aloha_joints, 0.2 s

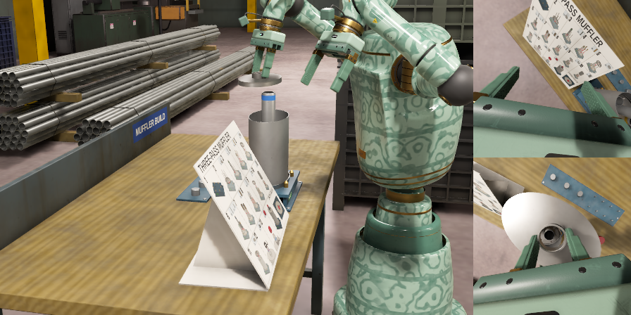R joints 139 3 -101 80 -94 97 25, 504 55 361, 24 8 -97, 33 -94 1, 46. L joints 103 83 -49 118 -147 137 -5, 443 449 388, 50 16 -85, 30 -95 0, 110. Torso joints 248. Base. Camera 852 1767 602, -15 -95 -28, -99 16 -1
[1.791, 1.441, -0.853, 2.055, -2.573, 2.390, -0.081, 1.00, 2.420, 0.054, -1.766, 1.396, -1.636, 1.691, 0.443, 0.42, 0.248, 0.000, 0.000, 0.000]

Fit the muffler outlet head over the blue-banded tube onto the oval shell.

[1.791, 1.441, -0.853, 2.055, -2.572, 2.390, -0.080, 1.00, 2.411, -0.071, -1.743, 1.283, -1.627, 1.693, 0.426, 0.37, 0.248, 0.000, 0.000, 0.000]
